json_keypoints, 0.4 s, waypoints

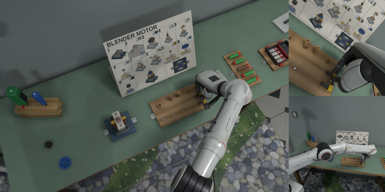R 737 -450 832, 0 0 -100, 97 26 0, 0, tips 21 50 176, 23 80 178, 9 62 97, -14 57 86, -30 57 78. Base. Camera 302 -98 1928, 39 -7 -92, -17 -99 0
{"arm": {"points": [737.2, -450.0, 951.9, 727.6, -452.6, 831.9, 746.9, -447.4, 831.9], "thumb": [21.1, 50.3, 176.3], "index": [23.3, 80.3, 177.8], "middle": [9.1, 61.8, 96.7], "ring": [-13.6, 57.2, 86.2], "little": [-29.6, 56.9, 77.8]}, "base": [0.0, 0.0, 0.000]}

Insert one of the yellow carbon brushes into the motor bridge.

{"arm": {"points": [737.6, -450.0, 968.4, 727.9, -452.6, 848.5, 747.2, -447.3, 848.4], "thumb": [23.1, 61.3, 172.3], "index": [24.6, 68.8, 174.0], "middle": [9.1, 62.1, 90.4], "ring": [-14.6, 58.8, 80.8], "little": [-30.1, 58.8, 72.7]}, "base": [0.0, -0.2, 0.000]}
